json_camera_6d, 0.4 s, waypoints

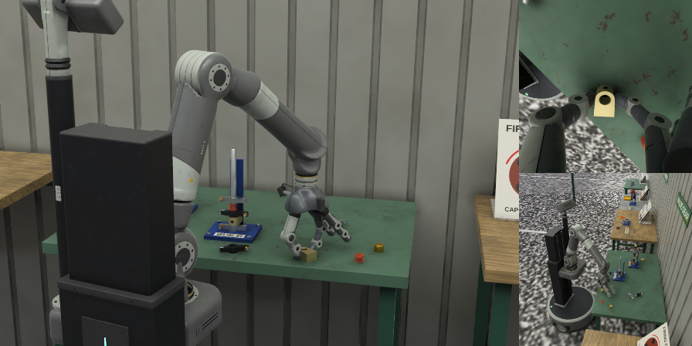R 119 199 1993, 0 96 27, 79 -17 60, 26, tips 0 -27 176, 30 123 158, 0 23 178, -30 124 158. Base. Camera 757, 1 -96 -27
{"arm": {"position": [0.119, 0.199, 1.993], "rotation": [-0.618, -0.215, 0.756, 0.786, -0.165, 0.596], "gripper": 0.026, "thumb": [0.000, -0.027, 0.176], "index": [0.030, 0.123, 0.158], "middle": [0.000, 0.023, 0.178], "ring": [-0.030, 0.124, 0.158]}, "base": [0.000, 0.000, 0.000]}

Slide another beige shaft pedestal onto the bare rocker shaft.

{"arm": {"position": [0.116, 0.175, 1.989], "rotation": [-0.702, -0.196, 0.685, 0.712, -0.188, 0.676], "gripper": 0.010, "thumb": [0.000, -0.015, 0.173], "index": [0.030, 0.111, 0.168], "middle": [0.000, 0.008, 0.173], "ring": [-0.030, 0.110, 0.169]}, "base": [0.000, 0.000, 0.001]}
